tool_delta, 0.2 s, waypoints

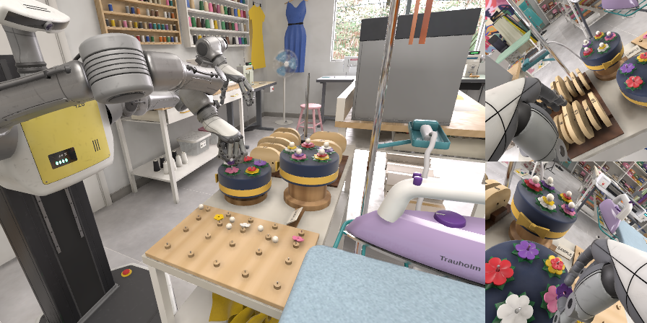R -50 315 754, 0 100 0, 82 0 -57, 9, tips 17 33 122, 18 69 124, 7 48 70, -11 45 62. L -40 182 1060, 0 100 0, -93 0 37, 104, tips 9 10 133, 25 -112 135, 6 -113 135, -11 -113 131. Base. Camera 452, -2 38 92, 100 5 0

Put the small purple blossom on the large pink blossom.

R500500508501500499491t500506499i500496498m500500500r500500500 L500500501500500500500 B500500500
